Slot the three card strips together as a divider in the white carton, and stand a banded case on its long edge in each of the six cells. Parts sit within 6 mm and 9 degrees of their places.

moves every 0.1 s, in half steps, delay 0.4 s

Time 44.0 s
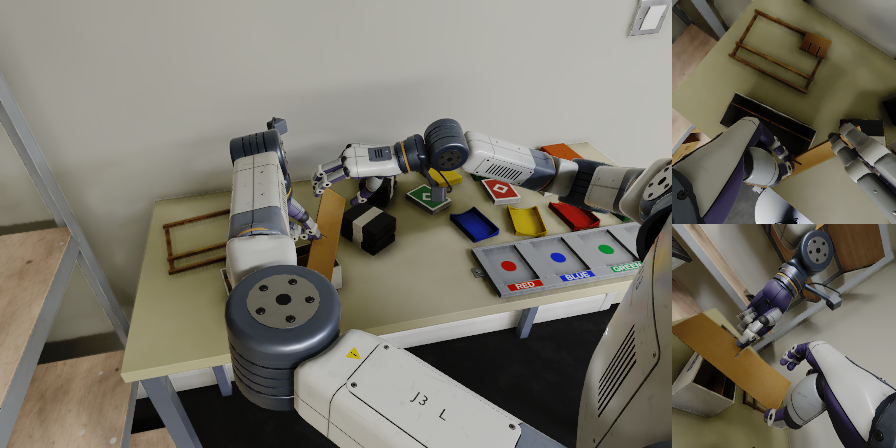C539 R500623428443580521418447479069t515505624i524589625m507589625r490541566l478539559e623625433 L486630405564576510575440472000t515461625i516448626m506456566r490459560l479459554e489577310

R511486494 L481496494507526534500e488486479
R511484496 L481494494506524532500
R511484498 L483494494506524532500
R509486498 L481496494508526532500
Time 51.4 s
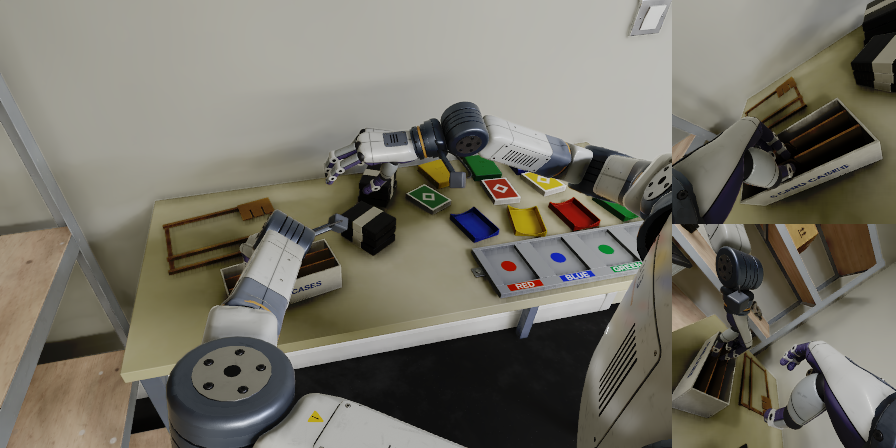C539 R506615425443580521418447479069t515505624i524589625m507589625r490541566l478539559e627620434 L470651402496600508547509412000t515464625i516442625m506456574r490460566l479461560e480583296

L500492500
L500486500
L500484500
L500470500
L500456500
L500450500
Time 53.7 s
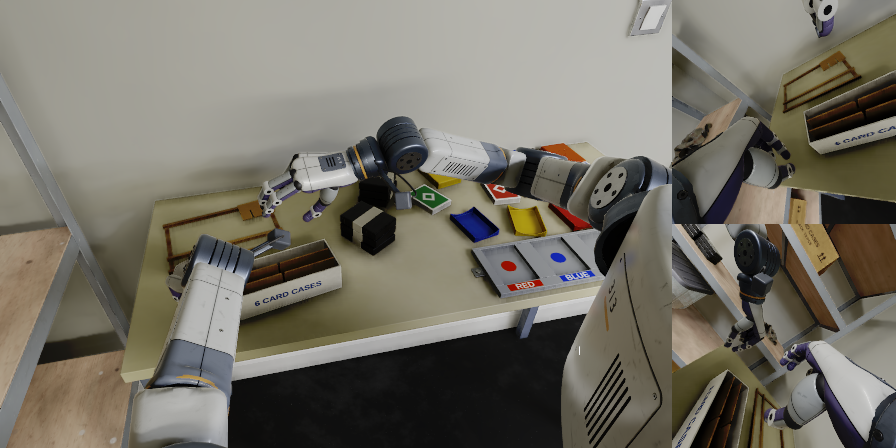C539 R472615397440580507425447459069t515505624i524589625m507589625r490541566l478539559e587620436 L442639365494600507567509427000t515464625i516442625m506456574r490460566l479461560e479577264

B508502547
B506501534
B503501518
hold
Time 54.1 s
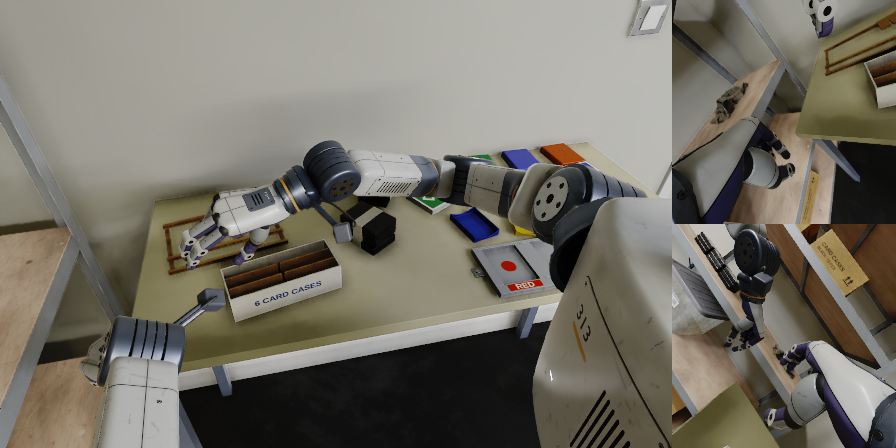C539 R449615370440580495435447445069t515505624i524589625m507589625r490541566l478539559e555620431 L427640333493600506581509441000t515464625i516442625m506456574r490460566l479461560e483577241

hold
hold
hold
hold
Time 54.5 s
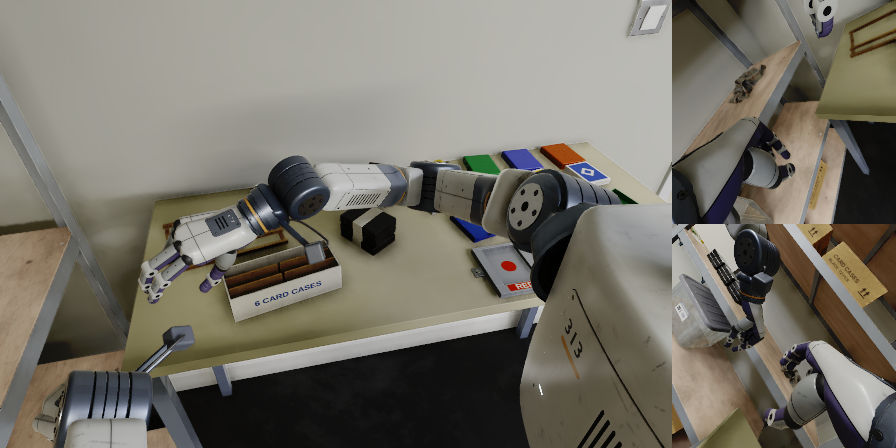C539 R443615360440580491439447441069t515505624i524589625m507589625r490541566l478539559e545620428 L424639322493600506584509447000t515464625i516442625m506456574r490460566l479461560e485577234

R500500500t500499500i500501500m500501500 Lt500501500
R500504512500500498500t500490500i499509500m500511500 L502498502500502502500t500505500i499495500
R500508529501502496500 L505494507499504506500
R501516557502504490500i500508500 L508488512498506512500
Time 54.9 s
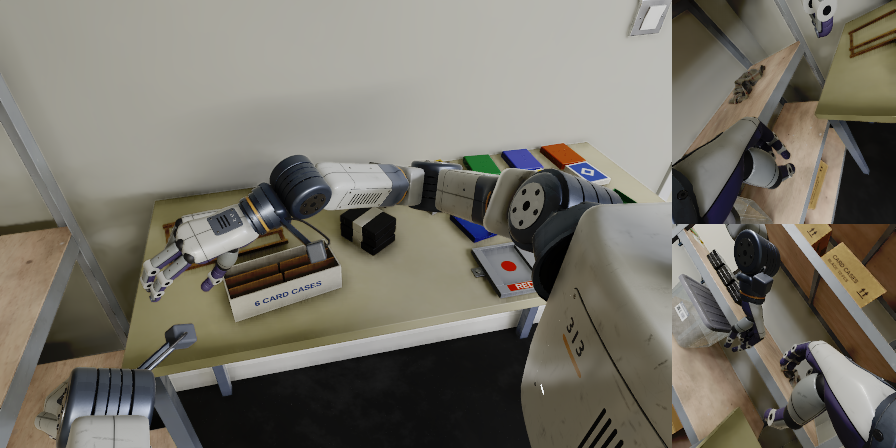C539 R444615361440580491439447441069t515505624i524589625m507589625r490541566l478539559e546620428 L424639323493600505584509447000t515464625i516442625m506456574r490460566l479461560e485577234

R501524584503508486500 L513482517496508518500
R501528604503508484500 L516476522493512523500
R504532613504508482500 L519472526493514525500
R503532617504510482500e543426527 L519470528492516527500
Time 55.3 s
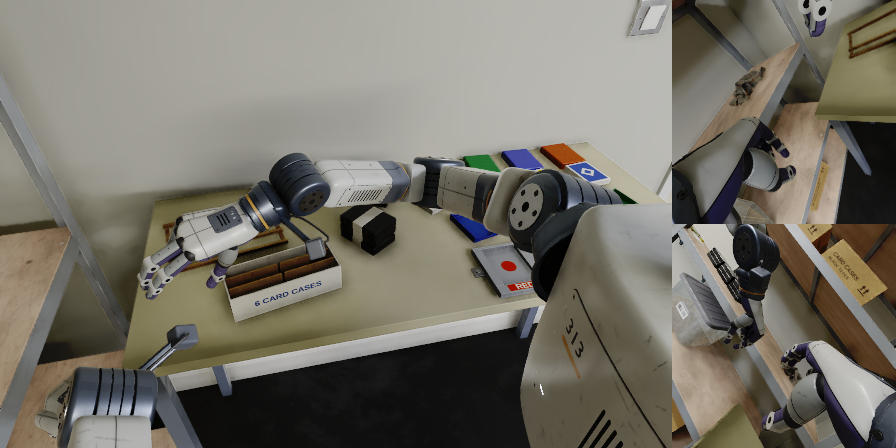C539 R444616366442581492437449442088t515495624i523598625m507599625r490541566l478539559e548617431 L424638324489599505583512445006t515469625i515438625m507456574r490460566l479461560e485576234

R502532619504510482500 L517470528492516529500
R501534618504510480500 L517472526492516529500
R501534618504510480500 L517474526492516529500
R501534616504510480500 L517474526494514529500e500490508
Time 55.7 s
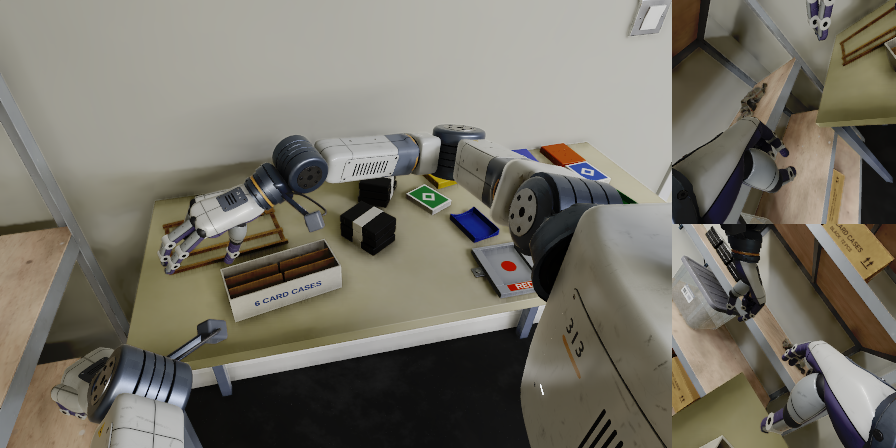C539 R445622387451587496428458445090t515495624i524599625m507599625r490541566l478539559e558603437 L427633328474596503575522437007t515469625i515438625m507456574r490460566l479461560e485573235

R502534619504510480500 L517474528494516529500e500490510
R502534619504508480500 L517472526492516529500e500492508
R502534619504508482500 L517474526492516529500e500496510
R501534616506510483500 L517474526492514529500e500496508
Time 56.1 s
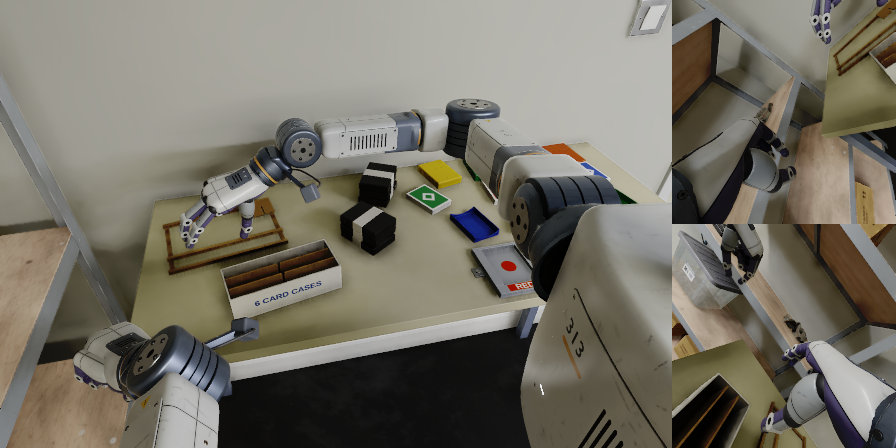C539 R446629409462593501420468449090t515495624i524599625m507599625r490541566l478539559e562596439 L430628333456590502562532429007t515469625i515438625m507456574r490460566l479461560e485571236

R501534618506510481500 L517474526494514529500e500496510
R501534618506510481500 L517472526492516529500e500496510
R501534616504510480500 L517474526492516529500e500496508
R501534616506510481500 L515474526492516529500e500496508
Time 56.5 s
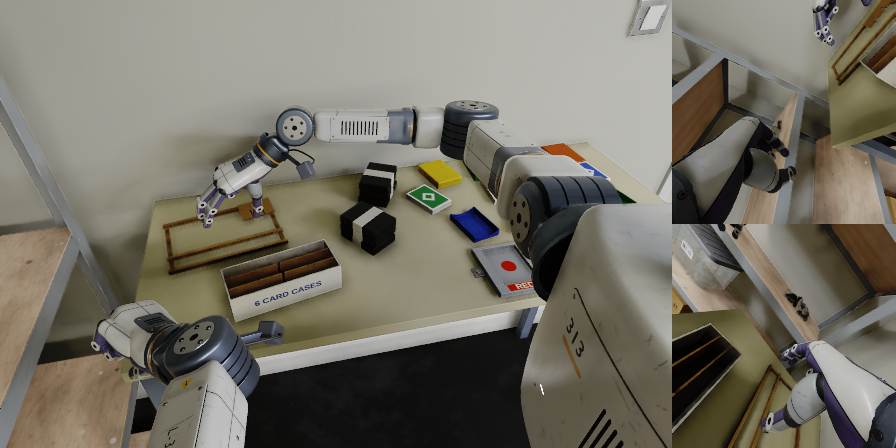C539 R447635432474596505414479453090t515495624i524599625m507599625r490541566l478539559e560598439 L432622338439579503548539422007t515469625i515438625m507456574r490460566l479461560e486570238

R501536615506508483500 L516474524494514529500e500496508
R500546600505508485500 L514476521495514525500e500496508
R501554578503506486500 L513480519494512521500e501494506
R501552545 L509486514495508515500e501496506
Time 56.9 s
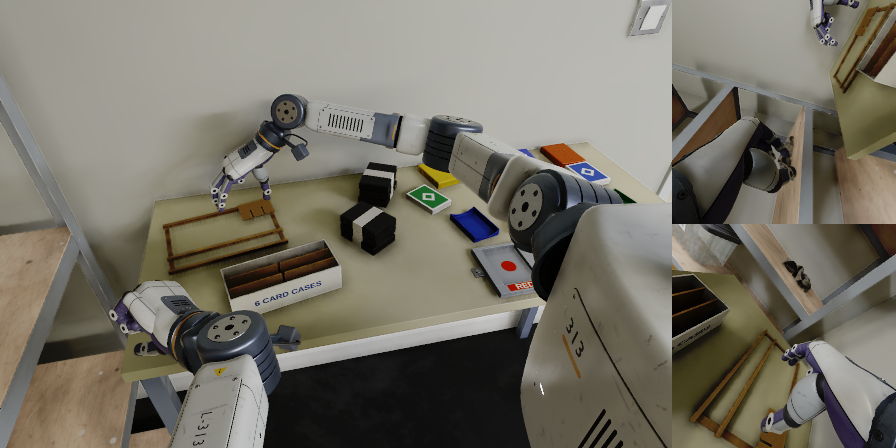C539 R448642455487599508410491458090t515495624i524599625m507599625r490541566l478539559e550604436 L435616343426567506532543415007t515469625i515438625m507456574r490460566l479461560e486569240

R500540520503502496500 L506490509498506510500e501496506
R501524506 Le500500500
L502498500500502502500
hold
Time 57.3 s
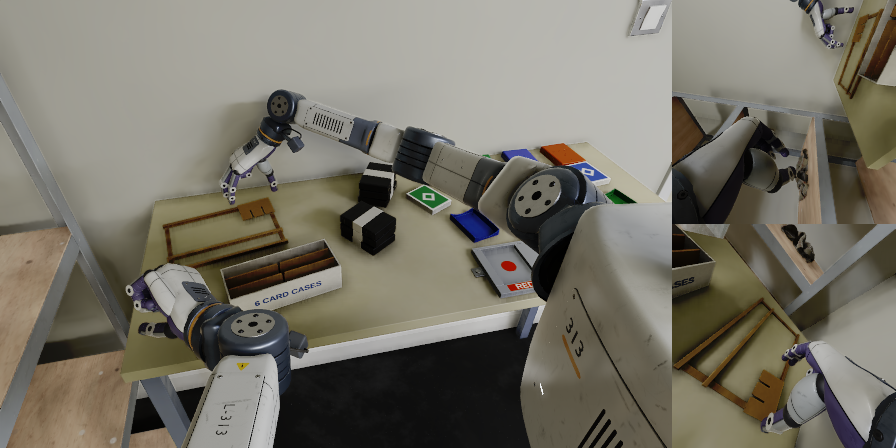C539 R448651470496599509408500461090t515495624i524599625m507599625r490541566l478539559e537606431 L437612347417555510518543412007t515469625i515438625m507456574r490460566l479461560e486568241

hold
hold
R497506505
R492512509500498500500
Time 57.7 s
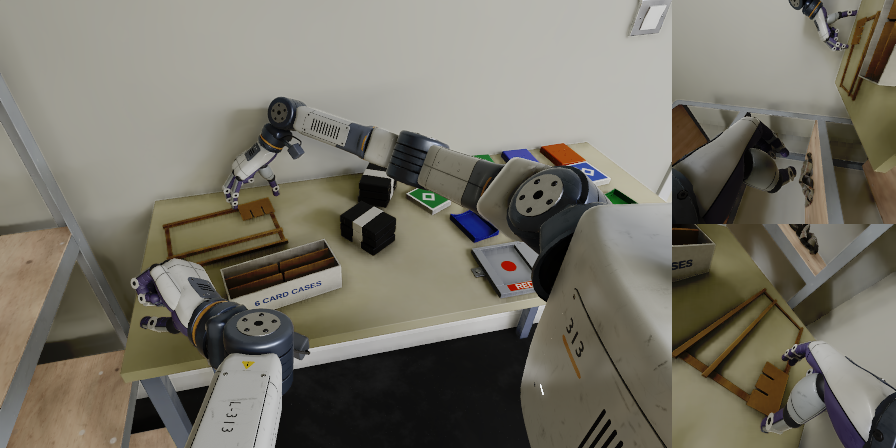C539 R448654471496599511408500461090t515495624i524599625m507599625r490541566l478539559e537607431 L438611347416553511516544411007t515469625i515438625m507456574r490460566l479461560e486568242

R490522510
R490528510
R494528507500498500500
R499520504
R500512500
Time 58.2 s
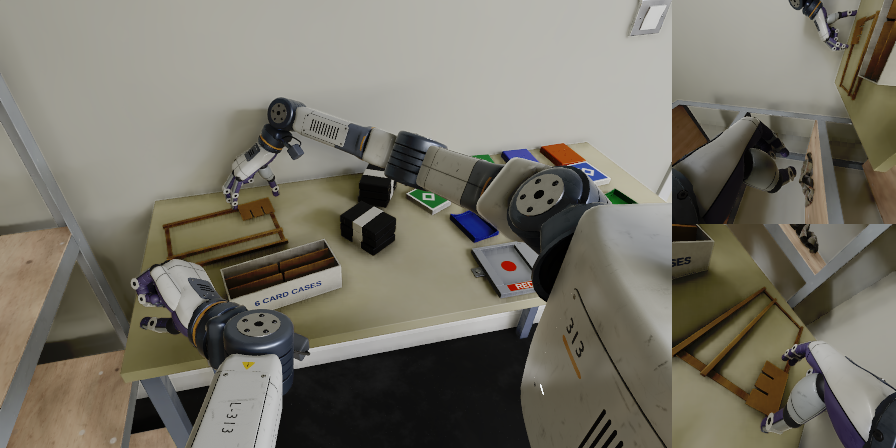C539 R448655472496599511408500461090t515495624i524599625m507599625r490541566l478539559e533607429 L438611347416553511516544411007t515469625i515438625m507456574r490460566l479461560e486568242

hold
hold
hold
Rt500505500i500494500m500495500
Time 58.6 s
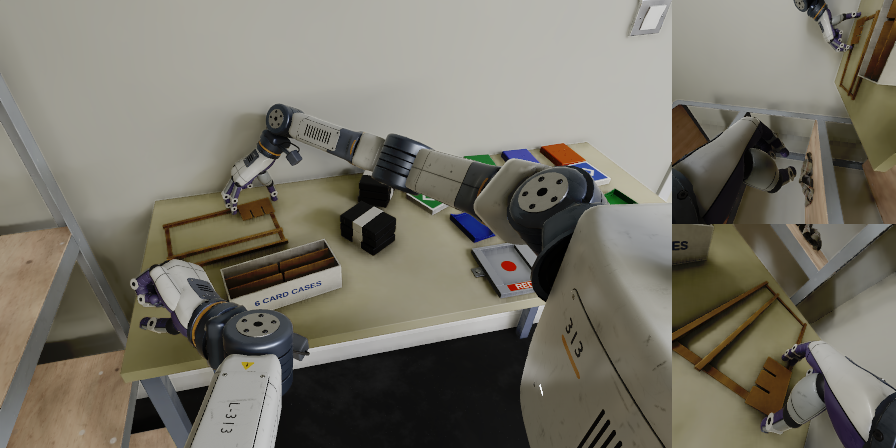C539 R447660473496599510408500460090t515495624i524599625m507599625r490541566l478539559e530608427 L438611347416553511516544411007t515469625i515438625m507456574r490460566l479461560e486568242

hold
Rt500505500i500495500m500495500
Rt500505500i500495500m500495500
Rt500505500i500495500m500495500
Rt500505500i500495500m500495500
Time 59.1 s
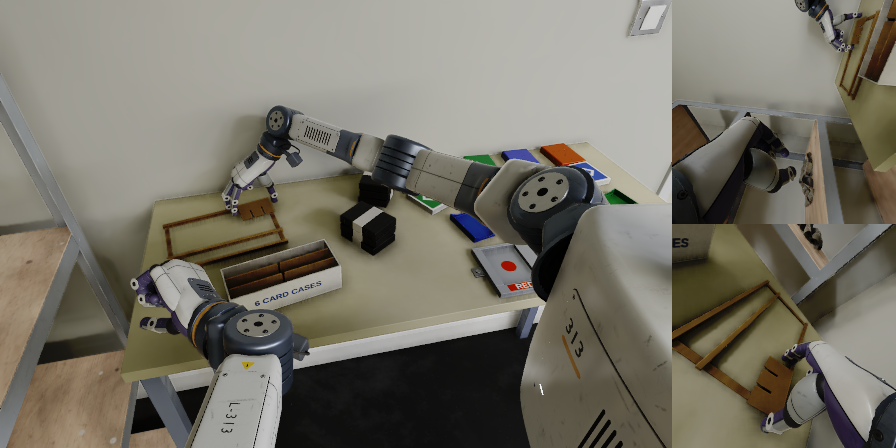C539 R447660473496599511408500460084t515497624i524596625m507597625r490541566l478539559e530608427 L438611347416553511516544411007t515469625i515438625m507456574r490460566l479461560e486568242

Rt500501500i500499500m499500500
Rt500505501i500498501m500498500r500500499
Rt500508501i500497501m500497500r500500497l501500498
hold
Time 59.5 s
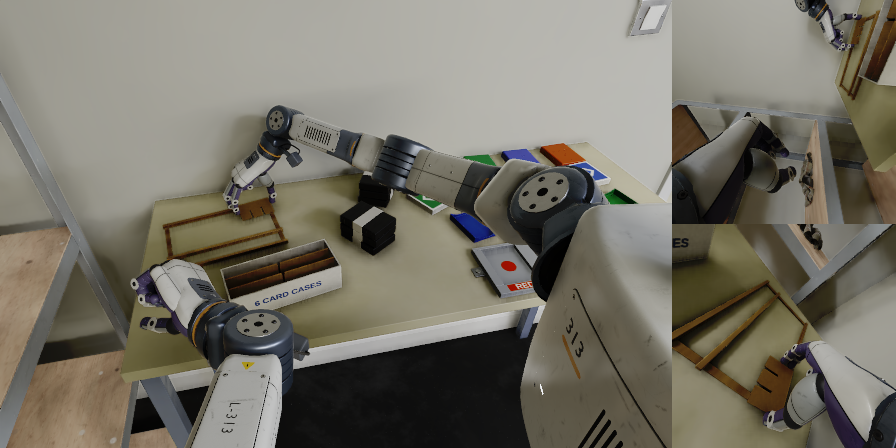C539 R447660473496599511408500460074t515502624i524590625m507591625r490541566l478539559e530608427 L438611347416553511516544411007t515469625i515438625m507456574r490460566l479461560e486568242

Ri499496500r500500497l501500497
Rt500507500r500500497 L498500502
R500504502t500507500i500496500m500497500l500500498
Rt500508500i500495500m500496500r500500497l500501498
Rt500509499i500494499m500494499l501501498
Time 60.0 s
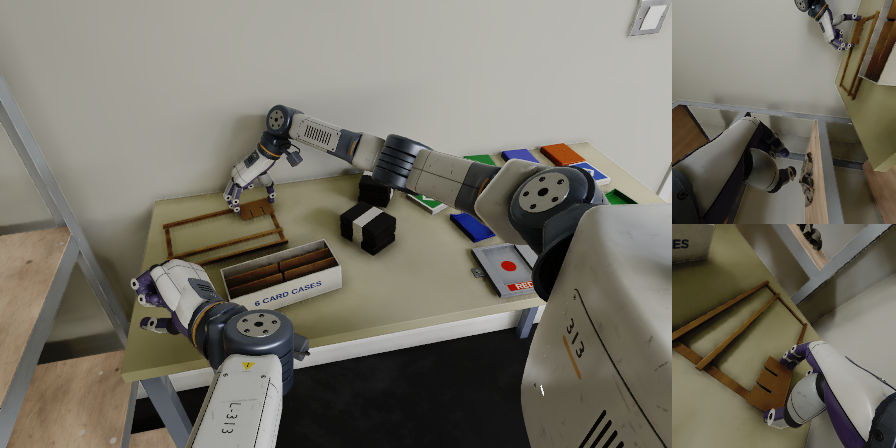C539 R447660473495599511408500460069t515506625i524589626m506589625r490541564l479539558e530608427 L438611347416553511516544411007t515469625i515438625m507456574r490460566l479461560e486568242

Rr500501497l501501498
Ri500496500r500501497l500501498
Rl500500498
Rr500501498l500501498
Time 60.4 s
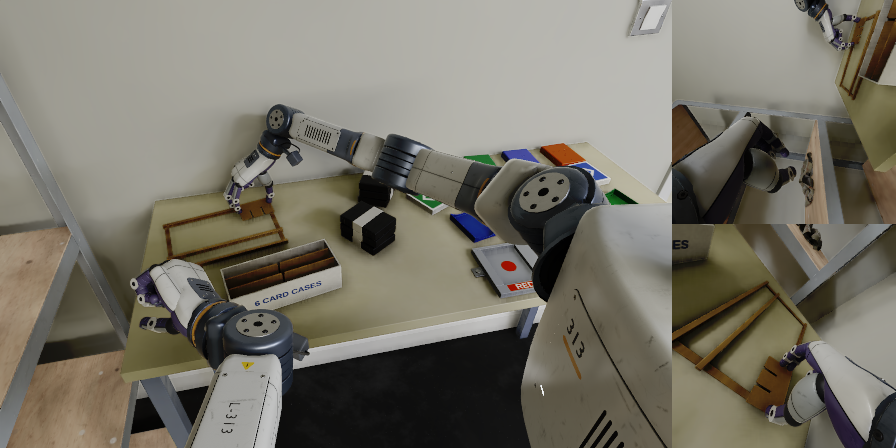C539 R447660473495599511408500460062t515510625i524585625m507588625r490541560l479540554e530608427 L438611347416553511516544411007t515469625i515438625m507456574r490460566l479461560e486568242

R500502500
R500494500 L500500502
R500480500r500501499l500501499 L502500502500500502500
R500454498500502500500 L503496505499502504500
R502432492496504497500 L507494506499504506500
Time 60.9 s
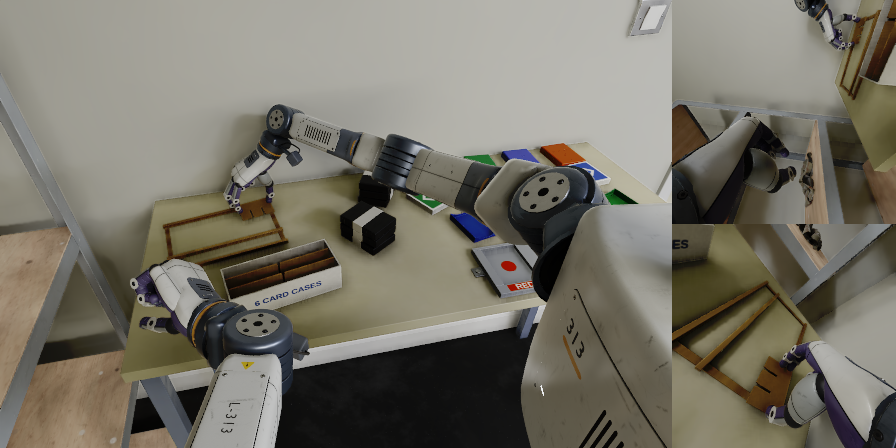C539 R447660473495599511408500460062t515509624i524585626m507587625r490542557l479541551e530608427 L438611347416553511516544411007t515469625i515438625m507456574r490460566l479461560e486568242

R501426474487512493500 L509492508498506510500
R499432457478520487500 L511492508498508512500
R499446447473524484500 L510492512497508514500
R498452449471526484500 L512488513495510513500
